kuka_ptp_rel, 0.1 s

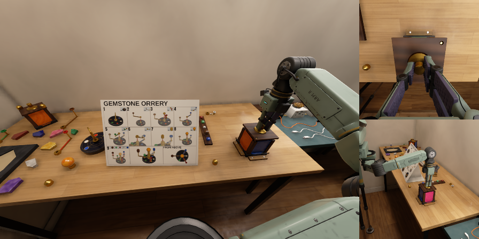R joints 77 107 -77 79 -75 105 -5, 684 -322 159, 0 0 -100, 19 -98 0, 18. Torso joints 592. Base. Camera 242 9 514, 78 8 -62, 10 -99 0

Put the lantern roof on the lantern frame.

PTP_REL {A1 0.07, A2 -0.19, A3 -0.14, A4 0.22, A5 -0.12, A6 -0.21, A7 0.06}
GRIP(12.5)
